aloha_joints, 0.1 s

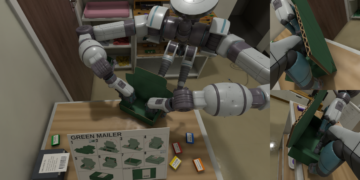R joints 114 62 -69 116 109 -68 -33, 642 -172 60, -1 3 -100, 11 99 3, 19, tips 21 29 153, 23 84 154, 8 54 93. L joints 140 43 -103 113 112 -49 -26, 645 7 35, -1 1 -100, -3 100 1, 46, tips 21 -13 153, 21 -103 154, 8 -54 93. Torso joints 240. Base. Camera 1091 73 818, -56 -24 -79, -40 91 1
[2.442, 0.756, -1.799, 1.977, 1.954, -0.854, -0.461, 0.39, 0.021, -0.013, 0.153, 0.021, -0.103, 0.154, 0.008, -0.054, 0.093, 1.995, 1.082, -1.210, 2.016, 1.899, -1.179, -0.583, 0.16, 0.021, 0.029, 0.153, 0.023, 0.084, 0.154, 0.008, 0.054, 0.093, 0.240, 0.000, 0.000, 0.000]

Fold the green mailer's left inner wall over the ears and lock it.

[2.445, 0.739, -1.816, 1.972, 1.935, -0.863, -0.445, 0.40, 0.021, -0.012, 0.153, 0.021, -0.108, 0.155, 0.008, -0.055, 0.093, 1.985, 1.077, -1.216, 2.015, 1.882, -1.175, -0.584, 0.17, 0.021, 0.030, 0.153, 0.020, 0.087, 0.154, 0.008, 0.054, 0.093, 0.240, 0.000, 0.000, 0.000]
